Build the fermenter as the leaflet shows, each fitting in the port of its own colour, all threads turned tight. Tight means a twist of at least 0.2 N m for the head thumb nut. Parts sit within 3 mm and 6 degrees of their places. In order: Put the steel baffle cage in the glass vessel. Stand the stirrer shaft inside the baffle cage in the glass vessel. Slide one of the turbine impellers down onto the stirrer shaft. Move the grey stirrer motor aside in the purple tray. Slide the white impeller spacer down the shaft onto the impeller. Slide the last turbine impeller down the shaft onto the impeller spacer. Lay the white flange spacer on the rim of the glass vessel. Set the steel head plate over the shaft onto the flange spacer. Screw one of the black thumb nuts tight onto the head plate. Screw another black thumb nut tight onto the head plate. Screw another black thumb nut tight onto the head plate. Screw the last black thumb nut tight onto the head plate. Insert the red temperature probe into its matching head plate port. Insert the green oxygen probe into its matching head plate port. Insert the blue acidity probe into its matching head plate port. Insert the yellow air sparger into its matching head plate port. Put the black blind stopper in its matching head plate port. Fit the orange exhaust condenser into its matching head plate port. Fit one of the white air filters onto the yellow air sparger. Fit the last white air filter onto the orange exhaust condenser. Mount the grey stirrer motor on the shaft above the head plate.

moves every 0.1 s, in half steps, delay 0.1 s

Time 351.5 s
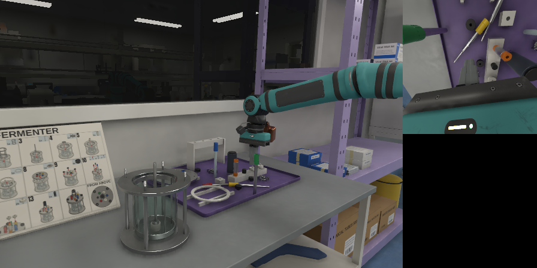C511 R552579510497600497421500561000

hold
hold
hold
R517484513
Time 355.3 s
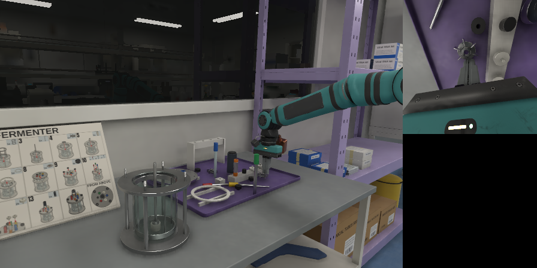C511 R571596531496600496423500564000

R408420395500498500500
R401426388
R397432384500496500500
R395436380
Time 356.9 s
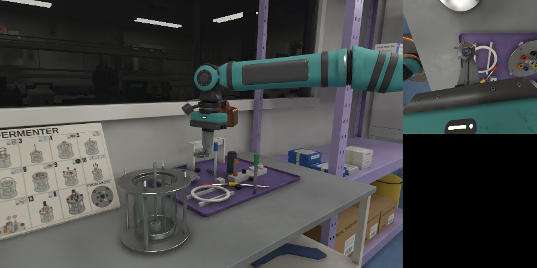C511 R505555457498600497420500559000

R397450382498498502500
R403460389
R414470401
R431486422
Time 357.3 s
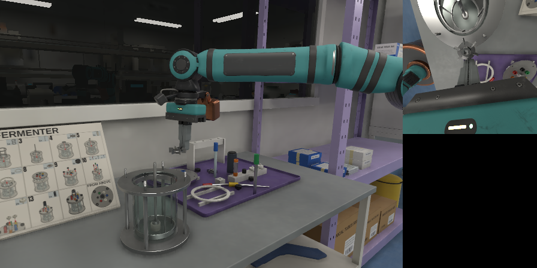C511 R488548439497600497419500559000

R453500445
R472508468
R489506483
R498502492500498500500
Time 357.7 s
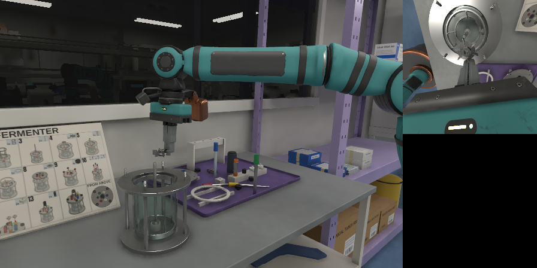C511 R480548430497600496419500559000

hold
R502498500
hold
hold
hold
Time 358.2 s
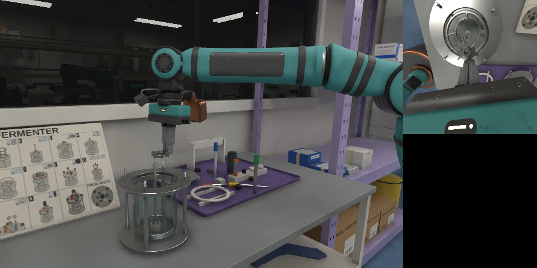C511 R480548429497600496418500558000

hold
R504496502
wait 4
R495500488
R487502477
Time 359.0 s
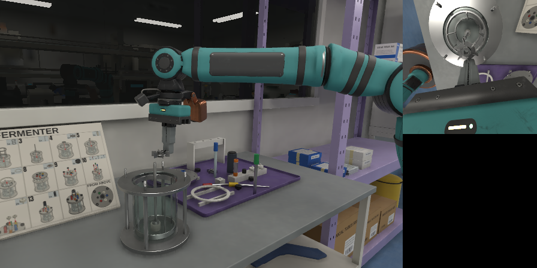C511 R480548430497600496418500558000

R484504473
R487504477
R493502486498500502500
hold
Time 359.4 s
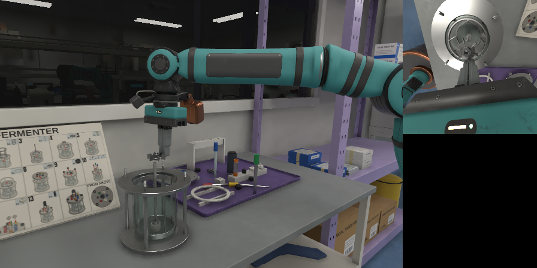C511 R477549426497600496418500558000

hold
hold
hold
R502500500
R502504498
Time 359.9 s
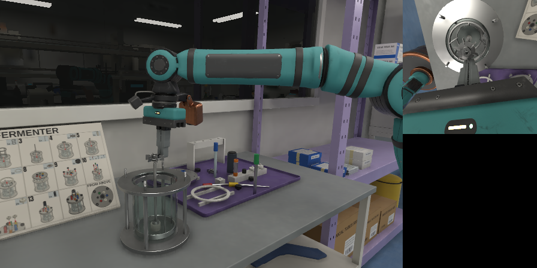C511 R477550425497600495418500558000

R502508498
R504510498
R504510500
R504508500
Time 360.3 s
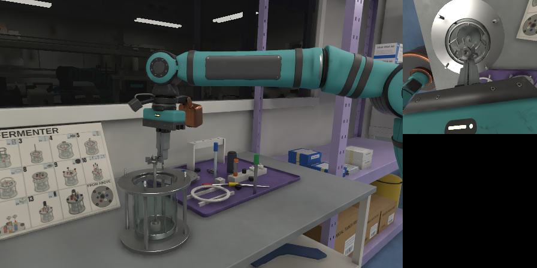C511 R477552425497600495418500558000

R502506500
hold
R502498500
hold
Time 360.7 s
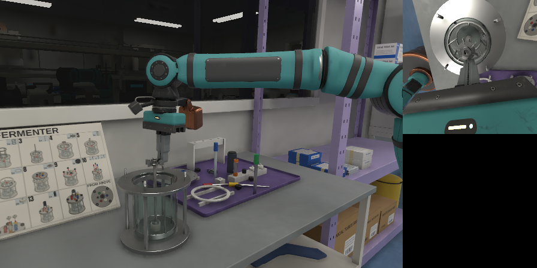C511 R477553425497600495418500558000

hold
R504518500
R504542500
R502564500
R502576500
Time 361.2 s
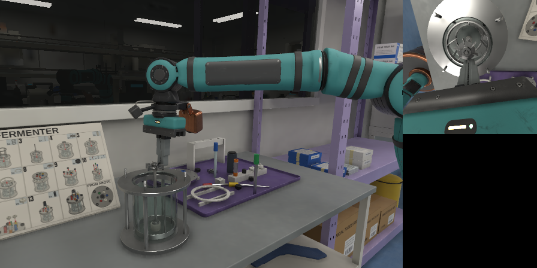C511 R477557425497600495418500558000

R502582500
R504584500
R504582500
R504576500
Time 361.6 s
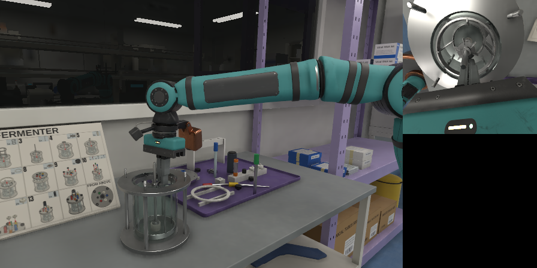C511 R477571425497600495418500558000

R504562500
R502544500
R504524500
hold
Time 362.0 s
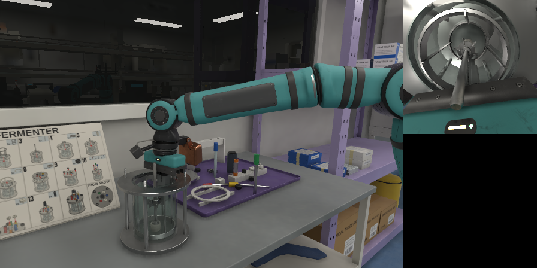C511 R477581425497600495418500558000

hold
hold
hold
R502498500500502500512
hold
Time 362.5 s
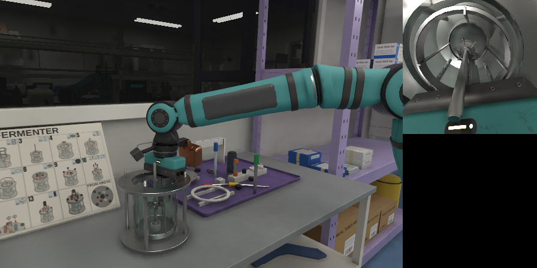C511 R477582425497600495418500558004

hold
hold
R502482500
R502458500
R502420500
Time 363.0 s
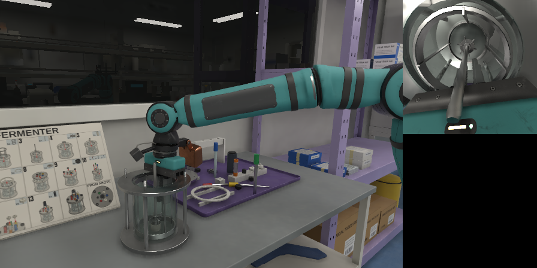C511 R477582425497600495419500558012

R502384500
R508360508
R515352523
R531368552
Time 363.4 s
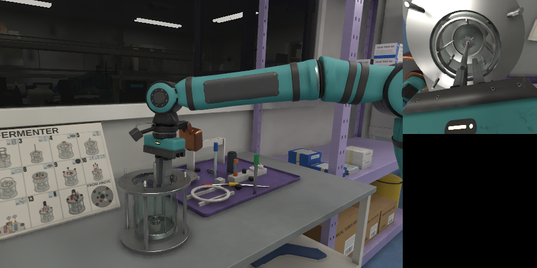C511 R477566425497600496419500559012

R549396587502498500500
R565430616502498500505
R574460634502498498500
R576482642502498498507
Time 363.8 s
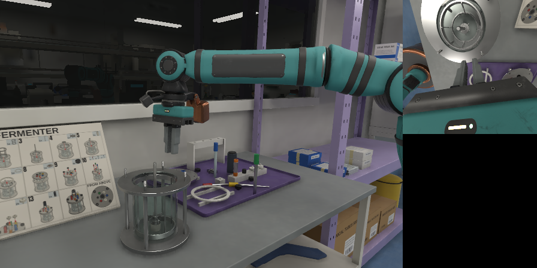C511 R483548437497600496418499558017

R577498644
R579506646502500498506
R579512646
R579514646504498498507
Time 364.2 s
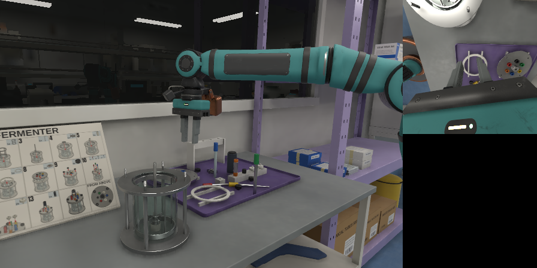C511 R495547460497600496418500557030

R579516646
R579516646504498498506
R579516646
R579516646504498498506
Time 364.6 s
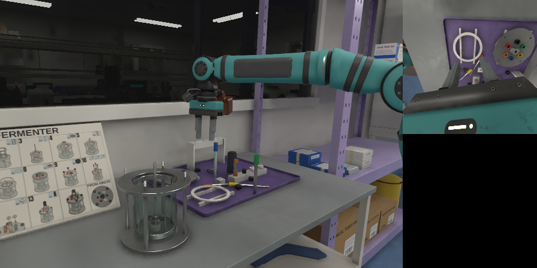C511 R507549484498600497417500556043

R579516646
R581518646504498498507
R579522646
R576528642504500498504
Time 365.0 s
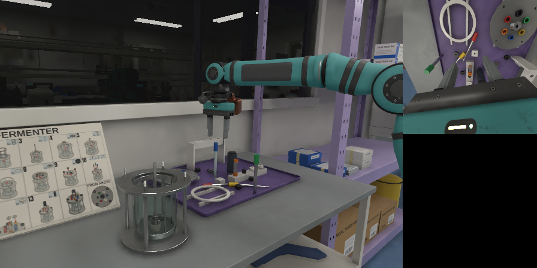C511 R519552507499600498417500556056

R574534638
R567542622
R556550603
R540552574502498500500
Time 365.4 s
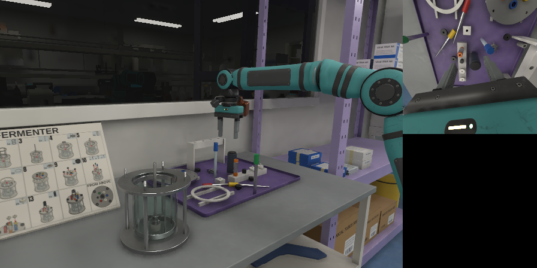C511 R530557529500600499417500555060

R525548545
R513536523
hold
hold
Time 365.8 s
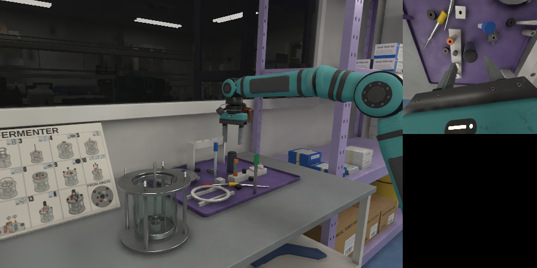C511 R536566539500600500416500555060

hold
R502498498
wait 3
R500498498
R500498496
hold
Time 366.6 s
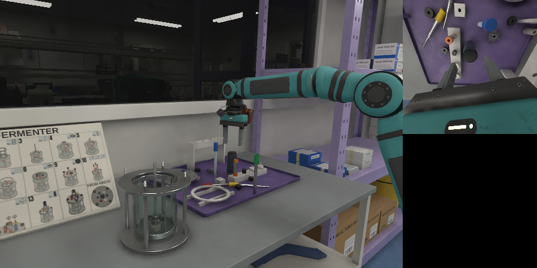C511 R536567540500600500416500555060

hold
hold
R502518498
R502540500
